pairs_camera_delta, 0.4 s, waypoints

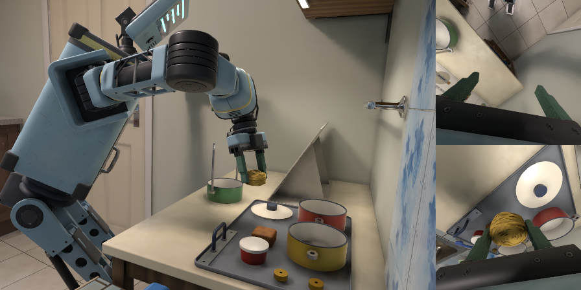R 101 88 818, 18 98 -11, 76 -6 65, 64. L -5 -157 1296, -4 99 16, -22 -17 96, 110. Base. Camera 346, 4 -99 -16

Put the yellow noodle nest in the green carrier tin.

R: position x=-41 y=-90 z=+109 rotation rx=-0.1 ry=+3.1 rz=+0.8 grip=-1 | L: position x=+0 y=+0 z=+0 | base forward=+0 left=+0 turn_left=+0.0
